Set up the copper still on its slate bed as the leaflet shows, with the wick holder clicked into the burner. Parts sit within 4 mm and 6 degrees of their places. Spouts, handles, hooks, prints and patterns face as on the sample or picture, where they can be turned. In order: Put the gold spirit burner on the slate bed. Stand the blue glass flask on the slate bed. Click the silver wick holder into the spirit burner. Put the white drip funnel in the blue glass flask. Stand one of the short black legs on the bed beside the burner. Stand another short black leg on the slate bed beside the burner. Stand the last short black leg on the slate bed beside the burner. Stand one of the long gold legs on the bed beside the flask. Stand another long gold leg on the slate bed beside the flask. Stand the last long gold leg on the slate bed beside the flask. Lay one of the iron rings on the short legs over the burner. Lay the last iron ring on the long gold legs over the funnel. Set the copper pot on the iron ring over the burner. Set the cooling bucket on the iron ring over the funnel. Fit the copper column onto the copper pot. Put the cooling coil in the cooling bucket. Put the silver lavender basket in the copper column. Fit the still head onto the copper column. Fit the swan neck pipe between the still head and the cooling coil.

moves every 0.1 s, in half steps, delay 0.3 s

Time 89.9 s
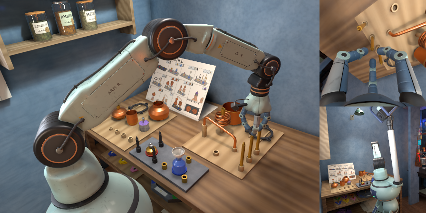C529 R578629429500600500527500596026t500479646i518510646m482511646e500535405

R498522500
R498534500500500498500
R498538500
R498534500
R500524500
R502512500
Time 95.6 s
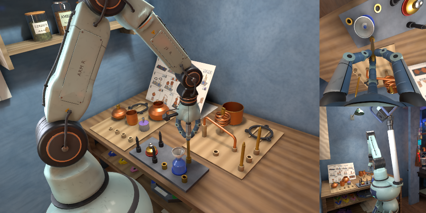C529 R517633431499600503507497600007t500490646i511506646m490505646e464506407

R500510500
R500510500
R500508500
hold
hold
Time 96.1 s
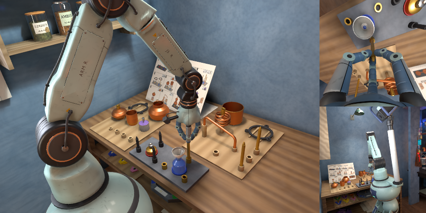C529 R518636431499600503507497600007t500490646i511506646m490505646e466508408

hold
R500500500t500506497i490494494m510496495
Rt500502499i497498498m503498498
Rt500499500i501501500m499501500
Rt500497500i503502500m497502500
Rt500496500i503502500m497502500
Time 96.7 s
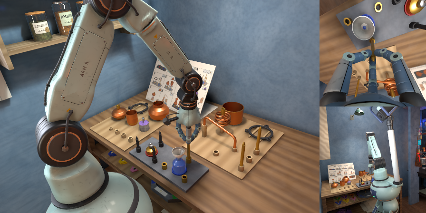C529 R518638431499600503507497600007t500489646i511506646m490505646e467508408

hold
Rt500497500m498501500
Rm498501500
Rt500498500i501501500
Rt500498501
hold
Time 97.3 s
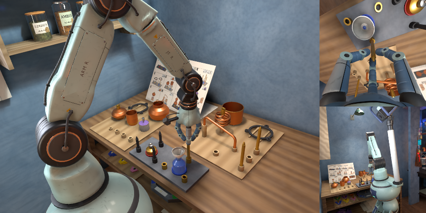C529 R518638431499600503507497600017t500484646i514508646m486508646e467508408

Ri501500501
Rm500501501
R500498500t500497500i503502501m497502501
R500486500i502502500
R502470500
R511454498
R524448492500502500500
R554460484500506498500
R580482476500510500500
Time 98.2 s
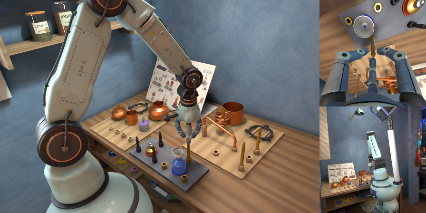C529 R518633431499600503507497600025t500479647i518511647m482510647e465507407

R596494475498512500500
R598496476498512500500
R596496477498514500500
R594498477496514497500
R592498478496512497500
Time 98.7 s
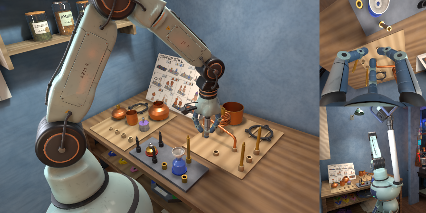C529 R537626425499600503515498599026t500479647i518511647m482510647e471508403

R583498481498510498500
R568504482
R554512486500504498500
R534516492
R517516497
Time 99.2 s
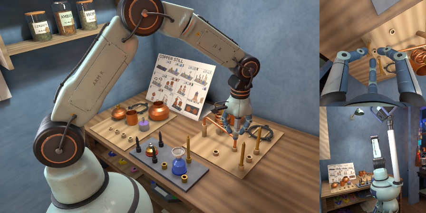C529 R561625420500600501526499597026t500479647i518511647m482510647e486518401

R504510499
R500504500
hold
hold
hold
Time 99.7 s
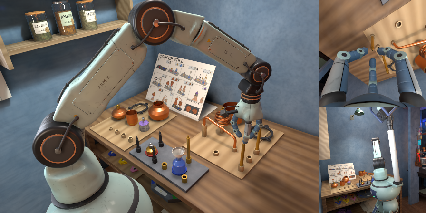C529 R567628418500600501527499596026t500479647i518511647m482510647e493523400

R498512500
R498524500498500500500
R498536500
R498540500
R498534500
R500526500
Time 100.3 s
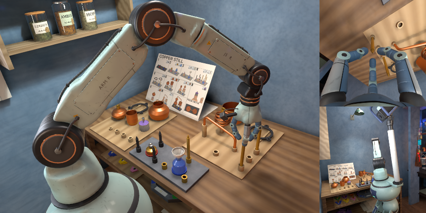C529 R567632418501600500527500596026t500479647i518511647m482510647e493524401

R500514500
hold
hold
hold
Rt500505500i496497500m505497500
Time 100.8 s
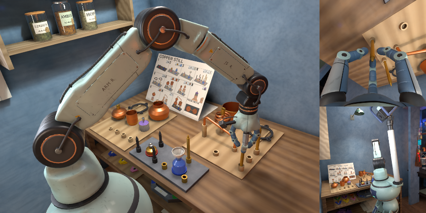C529 R566639418501600500527500596026t500479647i518511647m482510647e496528402

hold
Rt500505500i495497500m505497500
Rt500505500i495497500m506497500
Rt500505500i495497500m506497500
Rt500505500i495497500m506497500
Rt500501500m502499499
Rt500504498i494497497m507496496
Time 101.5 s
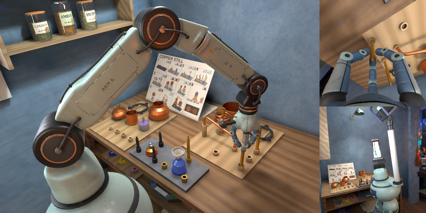C529 R566639418501600500527500596014t500485647i513508647m487507647e496527402

Rt500508495i489494493m512493492
Rt500512493i486492490m515491490
Rt500511494
hold
hold
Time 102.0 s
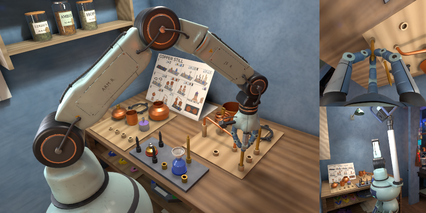C529 R566639418501600500527500596007t500488647i510506647m491506647e496527402

R500482500
R500464500
R498440500500498500500
R494424501500496502500
R484410501500494502500
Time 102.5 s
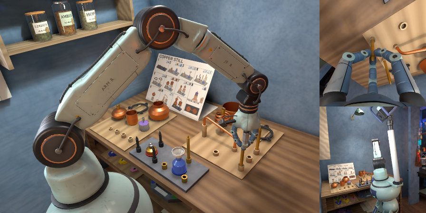C529 R566636418501600500527500596006t500488646i510506646m491505647e495527402

R467408502500492500500
R441426501500490500500
R418448503500488502500
R406472505500488502500
R399486506500488502500
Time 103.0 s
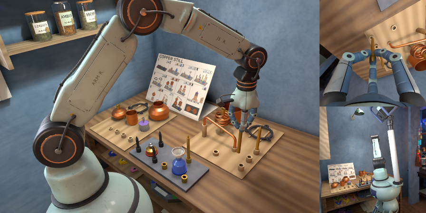C529 R561615418501600500522500598006t500488646i510506646m491505647e486517399

R397488507500486502500
R397486509500486502500
R396484513500486502500
R396484513500486502500
R398488511500486502500
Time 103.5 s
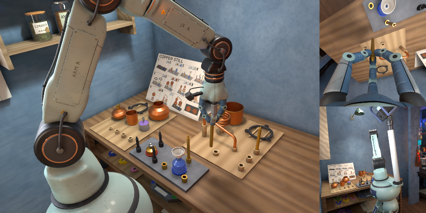C529 R535609419501600500510500600006t500488646i510506646m491505647e465503398

R398498511500488502500
R402514510500488502500
R409532509500488502500
R432556506500490502500
R457574504502492502500
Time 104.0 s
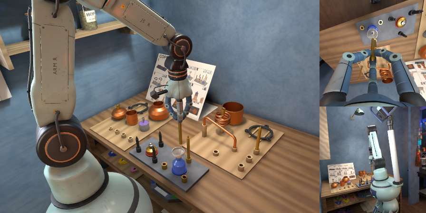C529 R507607423501600500498500600006t500488646i510506646m491505647e443496394

R479572502i487492492m513491492
R490562500500496500500
R496542499
R498528500
R500512500
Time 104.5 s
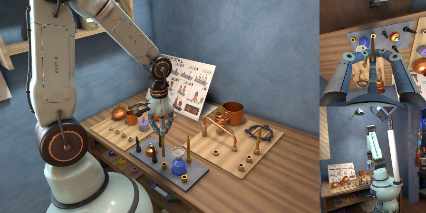C529 R493623424500600500490500600006t500488646i510506646m491505647e441496397

hold
hold
R498500500
hold
hold
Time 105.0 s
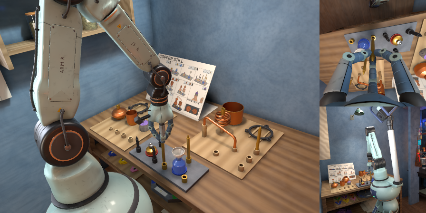C529 R493629424500600500489500599006t500488646i510506646m491505647e445498400

hold
R500502500
R500506500
R498508502
R498508502500500498500
R498510502
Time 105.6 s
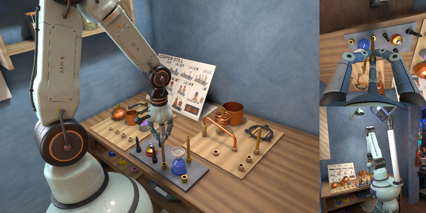C529 R493629424500600500489500599006t500488646i510506646m491505647e445498400

R498510502
R500508502
R502508500
R500510500
R500510500
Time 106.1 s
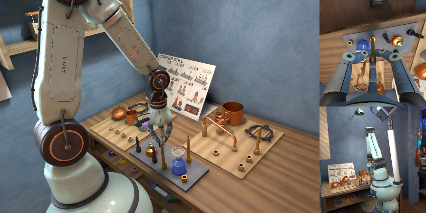C529 R492632424501600500489500599006t500488646i510506646m491505647e446499402

R500510500
R500510500
R500510500
R500510500
R500510500
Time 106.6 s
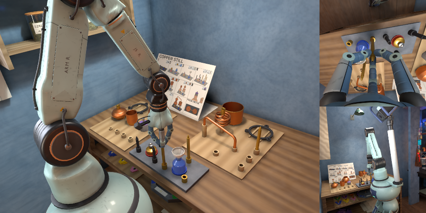C529 R492635424501600500489500599006t500488646i510506646m491505647e448500404

R500510500
R500506500
hold
hold
Rt500508496i490494494m510493494
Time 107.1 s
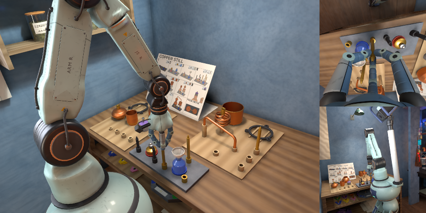C529 R492638425501600500489500599006t500488646i510506646m491505647e451501405

Rt500503499i497498498m503498498
Rt500499500i501501500m499501500
Rt500497500i503502500m497502500
R500502500t500495500i504502500m496502500
hold
Rt500498500m496502500
Rt500499500
Ri501501500
hold
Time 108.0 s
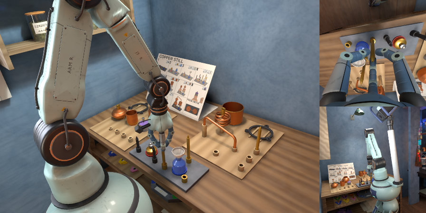C529 R492638425501600500489500599016t500483647i514508646m487508647e451501406

hold
hold
hold
R500482500t500497500i503502500m497501500
R502462500
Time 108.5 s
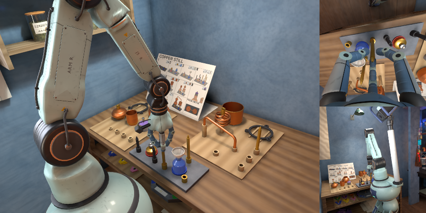C529 R492638425501600500489500599019t500482647i515509647m485509647e451501406

R520448504t500497500
R543444510500502500500m499501500
R572458518
R596478522500502500500
R607490524500504500500
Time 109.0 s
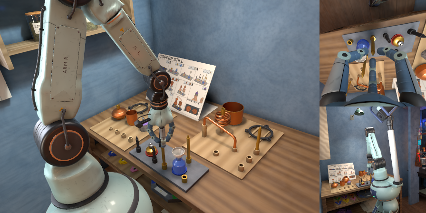C529 R494631425501600500489500599025t500480647i518510647m482510647e447499402

R612494523
R612496523500504498500
R608500520500506498500
R610502519500506500500
R608502518500504500500
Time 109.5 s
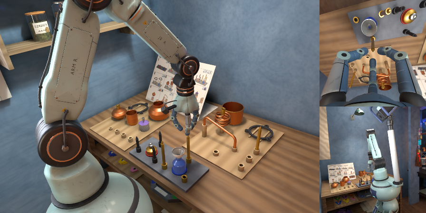C529 R519624430500600500492500600026t500479647i518511647m482510647e460503404

R611504517500504498500
R609504514500504498500
R611504515500504498500
R611502515500504498500
R610502512500504498500
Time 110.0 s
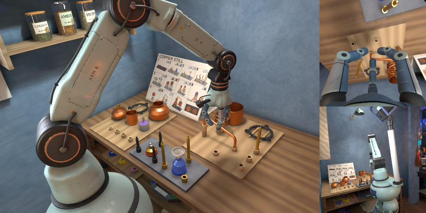C529 R548624435500600500496500600026t500479647i518511647m482511647e480516408

R604502509502504498500
R590506509
R572510507
R546514506
R526516503
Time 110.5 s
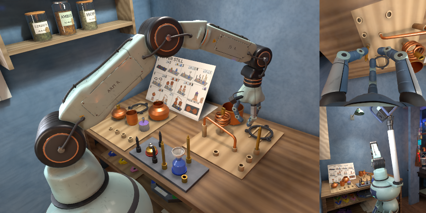C529 R577625438500600500500500600026t500479647i518511647m482511647e500537410

R510512502
R502504500
hold
hold
hold
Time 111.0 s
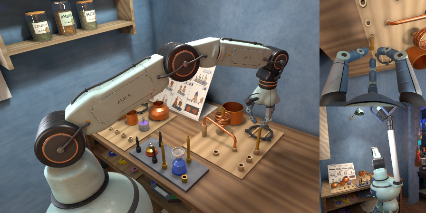C529 R589628439500600500501500600026t500479647i518511647m482511647e508552409

R500512500
R500524500
R500534500498502500500
R500538500
R500534500500500498500
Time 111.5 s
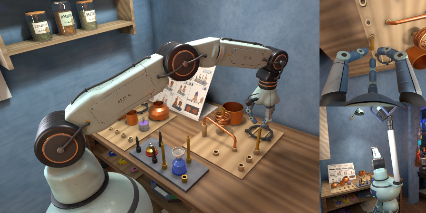C529 R589629439501600500501500600026t500479647i518511647m482511647e508552409

R500526500
R500514500
hold
hold
hold
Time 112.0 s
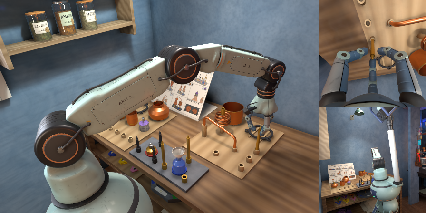C529 R589638439501600500501500600026t500479647i518511647m482511647e509555410

Rt500505500i496497500m505497500
hold
Rt500505500i496497500m505497500
Rt500505500i495497500m505497500
Rt500505500i495498500m505497500
Rt500505500i495498500m505497500
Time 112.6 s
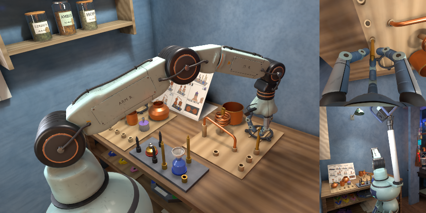C529 R589638439501600500501500600018t500483647i516509647m486508647e509555410

Rt500505500i495497500m505497500
Rt500502499i496497498m504497498
Rt500506496i491494494m510494494
Rt500510494i486492491m514492490
Rt500511494i486493491m514493490
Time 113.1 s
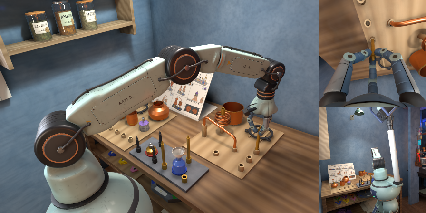C529 R589638439501600500501500600009t500488648i511507648m490506648e509555410

Rm513493491
Ri487493492
hold
hold
R500482500
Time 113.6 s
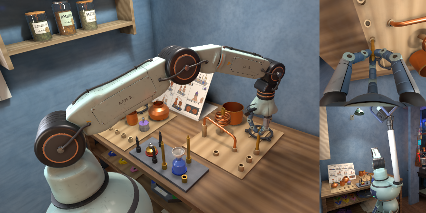C529 R589638439501600500501500600006t500488646i510506646m491505646e509555410

R496464497
R478456490
R451458479500502500500
R425468468500504502500
R408482458500504502500
R402492457500506502500
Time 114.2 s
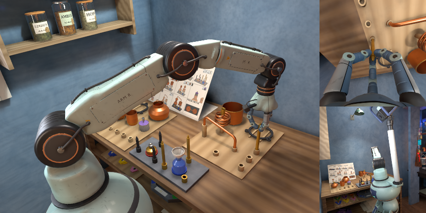C529 R587633439501600500501500600006t500488646i510506646m491505646e507549409

R400494457500506502500
R400494457500508502500
R400494457500508502500
R400494459498506502500i488492492m513493492
R400494459498506502500
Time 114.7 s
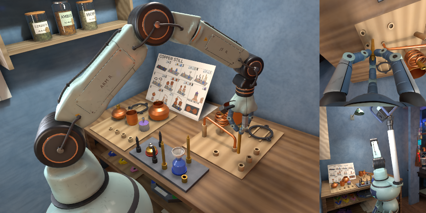C529 R563628428501600500505500600006t500488646i510506646m491505646e490523406

R402494459499506504500
R402496459499506504500
R404496460500506502500
R409496463500506502500
R423500467
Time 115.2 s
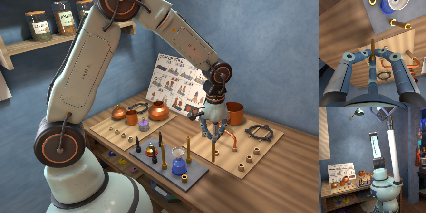C529 R537627417501600500512500599006t500488646i510506646m491505646e472508400

R442506475
R462512485
R479514492
R491508496
hold
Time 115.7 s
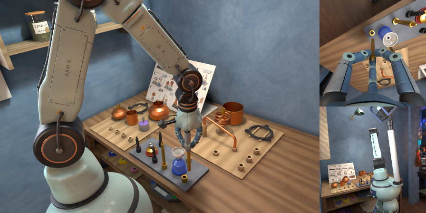C529 R514627408500600500516499599006t500488646i510506646m491505646e458500395

R500500500
hold
hold
hold
hold
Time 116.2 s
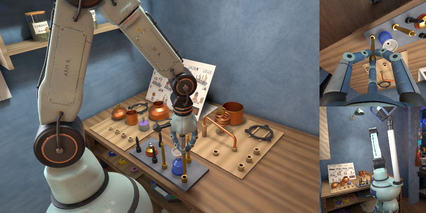C529 R511629406500600500516500599006t500488646i510506646m491505646e457500395

R498504498
R498508498498500502500
R498510498t500511494i488491492m513494493
R498510498
R498510498
R500510500
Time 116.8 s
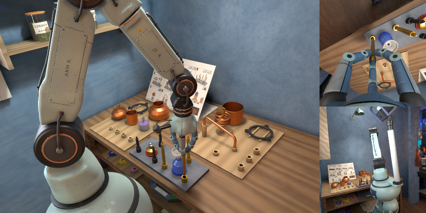C529 R511630406499600500516501599006t500488646i510506646m491505646e458500396

R500510500
R500512500
R500512500
R500510500
R500510500
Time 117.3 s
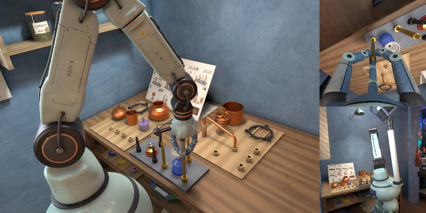C529 R511633406499600499516501599006t500489646i511506646m491505646e460501396

R500510500
R500510500
R500510500
hold
hold
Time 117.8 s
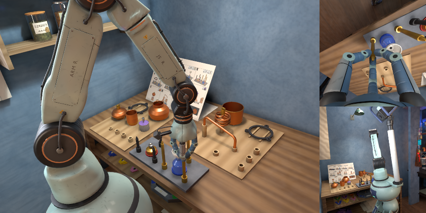C529 R511636406499600499516501599006t500489646i511506646m491505646e463502397

R500500500
Rm512493493
Rt500508496i490493494m509494495
Rt500503499i497498499m503498499
Rt500499500i501501500m499501500
Rt500497500i503502500m497502500
Rt500495500i504502500m496503500
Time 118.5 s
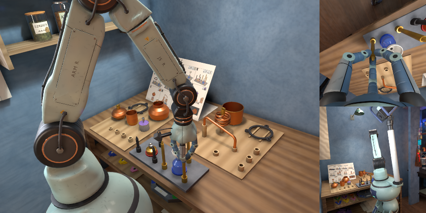C529 R511638406499600499516501599007t500489646i511506646m491505646e464503398

hold
Rt500498500i502501500m497502500
Rt500499500i501501500m498501500
Rm498501500
Rt500499500
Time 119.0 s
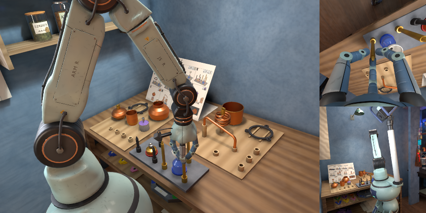C529 R511638406499600499516501599017t500483646i515508647m486508647e464503398

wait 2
R500484500t500488500i510506500m490505500
R500464502t500476500i520512500m480511500
R495448517500498500500t500467500i529517500m471517500
R487444538500494500500t500463500i534519500m466519500
R477454567500488500500t500470499i528516499m472516499
R469470590500482500500t500482499
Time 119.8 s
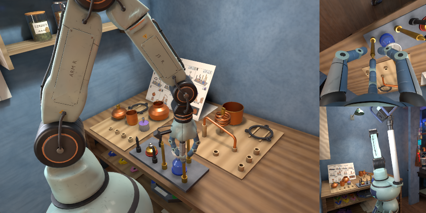C529 R511634406499600499515501599038t500472647i523513647m477513647e461501397

R465482601500478500500i508505499
R465488601502476502500t500498500
R465492601502474502500
R465498601502472500500
R462504603502470500500
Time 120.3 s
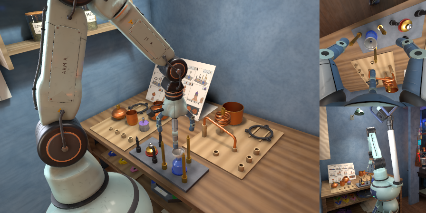C529 R504623425500600498503502600120t500432646i559534647m441534647e449499400

R463508601502468502500
R460510602502466500500
R461514601502466500500
R459518600502464500500
R461522599502464502500
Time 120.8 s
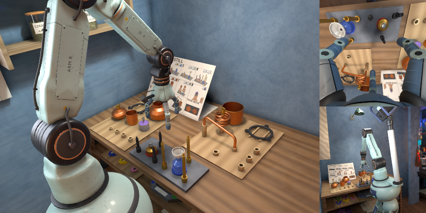C529 R494623452500600498476502597121t500431646i559534647m441534646e446502411

R459524600502464502500
R459526598504464501500
R459524598504464501500
R459524598502464500500
R461524599502466500500
